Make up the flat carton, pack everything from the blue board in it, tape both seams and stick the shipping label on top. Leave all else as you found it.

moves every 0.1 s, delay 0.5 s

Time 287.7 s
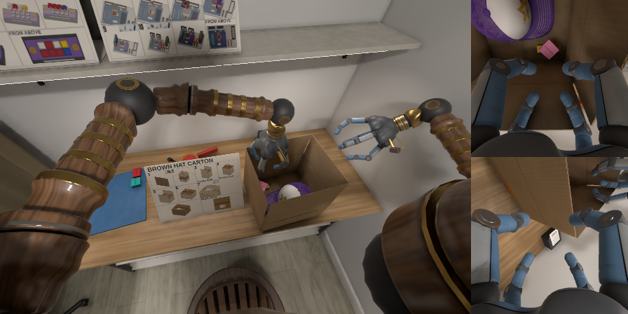C552 R621646382430571511462450578099t500440679i559500679m500559679r440500679e660605270 L536656369498600505448503414070t500545679i544500679m500455679r456500679e438564343

L432497497499501501500e444497485
L433498496499502501500e446499482
L434498497e446498478
L433499497e448498475
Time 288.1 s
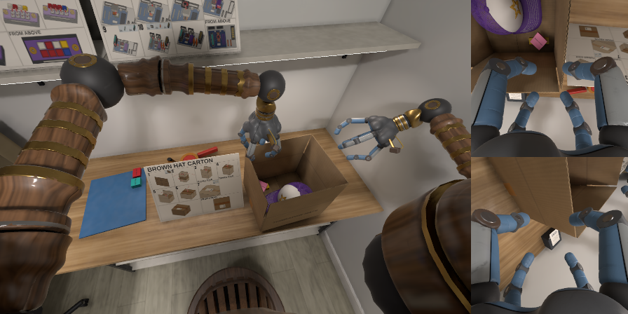C552 R621646382430571511462450578099t500440679i559500679m500559679r440500679e659605270 L521637369497600505448503415070t500545679i544500679m500455679r456500679e425550342

L433499497499501501500e450498472
L433498497e452498469
L433498497499501501500e455498467
L433498497499501501500e458498465
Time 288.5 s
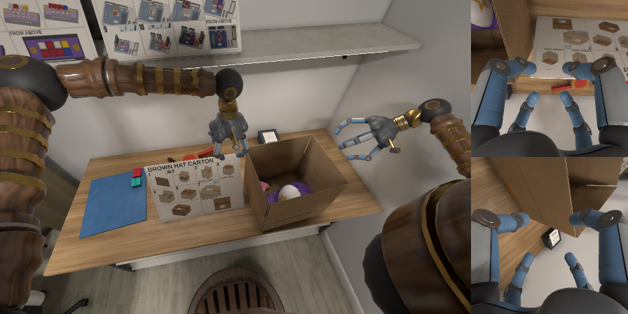C552 R622646382430571511462450578099t500440679i559500679m500559679r440500679e660605270 L492636368498600505446503416070t500545679i544500679m500455679r456500679e399548335

L434499497e460499463
L434498497500501500500e464499462
L434499497500502500500e468500462
L434504495499503501500e471503463
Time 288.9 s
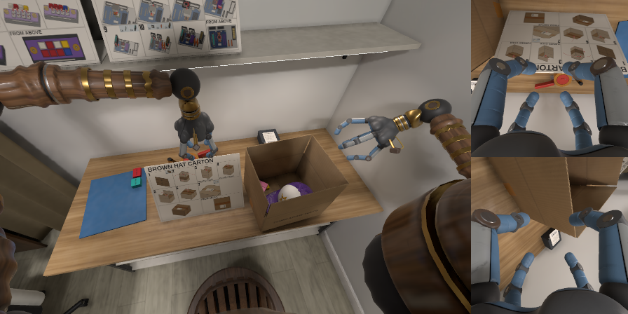C552 R622646382430571511462450578099t500440679i559500679m500559679r440500679e660605270 L463635368498600505445503417070t500545679i544500679m500455679r456500679e374547322

L435510494499504501500e474507464
L438517493499506501500e477510466
L440524491499508501500e479515467
L442529489500509500500e481517467
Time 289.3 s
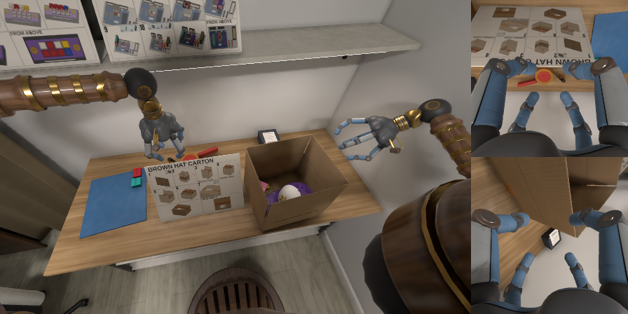C552 R622646382430571511462450578099t500440679i559500679m500559679r440500679e660605270 L434635368498600504443503418070t500545679i544500679m500455679r456500679e355546304

L443532488500510500500e485518471
L444534490499511501500e488519476
L447536494499511501500e491522481
Re500500503 L455543502499513500500e496526493
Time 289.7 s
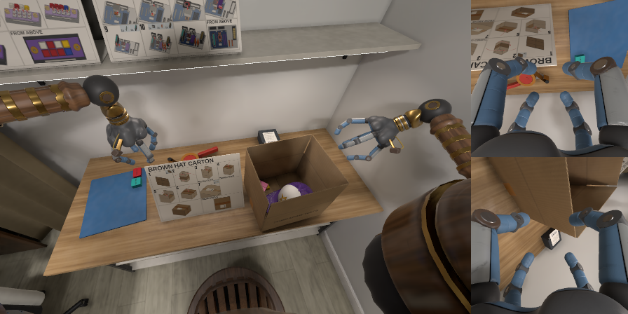C552 R622646383430571511462450578099t500440679i559500679m500559679r440500679e660605271 L406640366498600503436501423070t500545679i544500679m500455679r456500679e343549287

Re500500503 L465549513500515500500e502530508
L478552524500516501500e510534524
L488554530500516501500e515537531
L493552530500515501500e519536535
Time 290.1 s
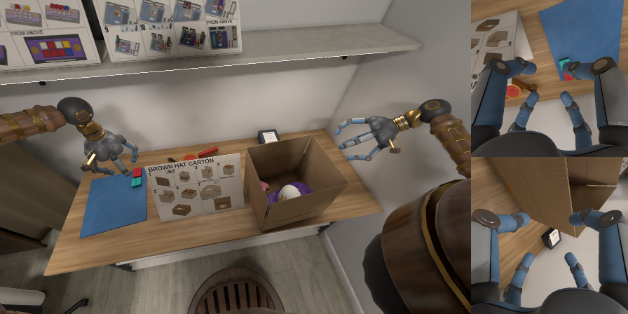C552 R622646383430571511462450578099t500440679i559500679m500559679r440500679e661605271 L381656363499600502424500434070t500545679i544500679m500455679r456500679e335557273

L495545528500514501500e520531532
L496534522501511501500e517524525
L498524515501507501500e514517519
L499511507
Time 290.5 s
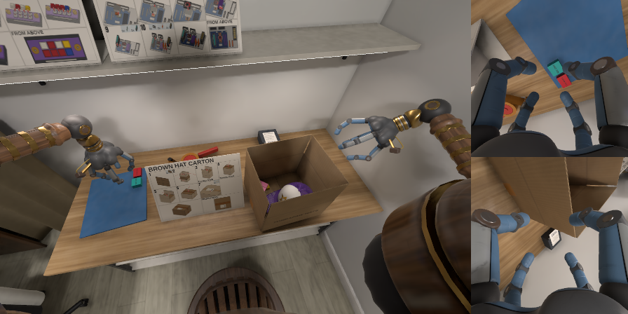C552 R622646383430571511462450578099t500440679i559500679m500559679r440500679e661605271 L368678370500600500411500454070t500545679i544500679m500455679r456500679e336570275

L501502502501501500500
hold
hold
Lt500497500i498500500m500502500r492500500
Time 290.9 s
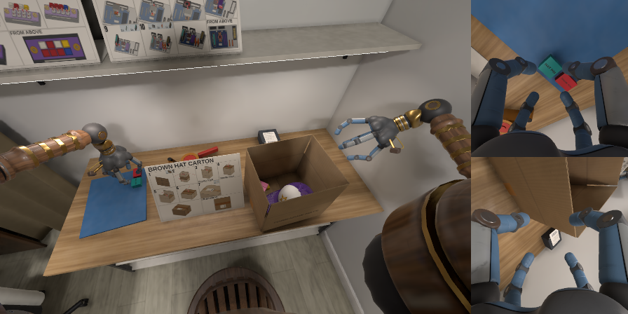C552 R622646382430571511462451578099t500440679i559500679m500559679r440500679e661605270 L365696381500600499404500472070t500545679i544500679m500455679r456500679e343583286

Lr485500503
Lt500498500r485500503
Lr485500502
Lr484500501
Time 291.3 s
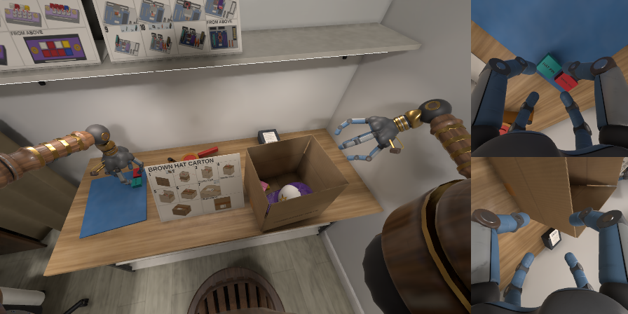C552 R622646382430571511462450578099t500440679i559500679m500559679r440500679e661605271 L365698382500600499404500473070t500545679i544500679m500455679r456500679e345586289

Lr484500501
Lr484500500
Lr484500499
Lr484500498
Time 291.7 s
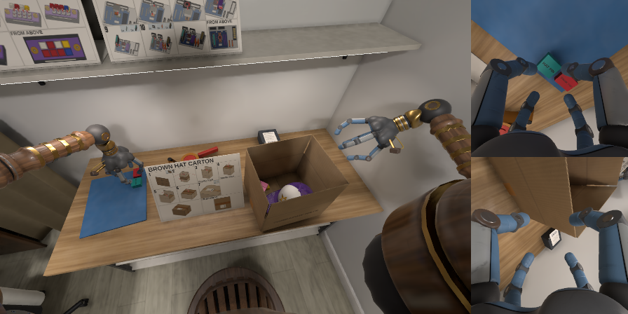C552 R622646383430571511462450578099t500440679i559500679m500559679r440500679e661605271 L365698382500600500404500473065t500542679i543500679m500457679r441500682e345586289

Lr484500498
Lr484500497
Lr484500496
L499501499r493500498
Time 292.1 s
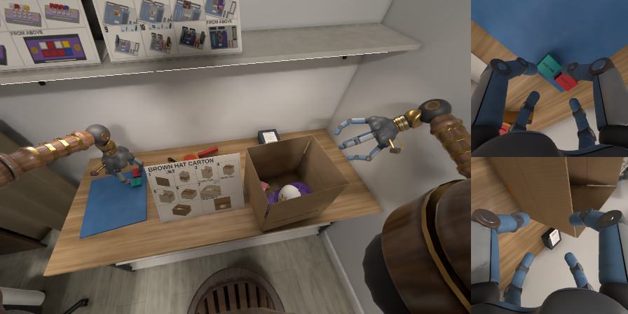C552 R622646383430571511462450578099t500440679i559500679m500559679r440500679e661605271 L365698382500600500404500473065t500542679i543500679m500457679r422500683e345585289

L499510498r493500498
L500519498r494500498
L500525498r494500498
L500526498501499500500r495500498
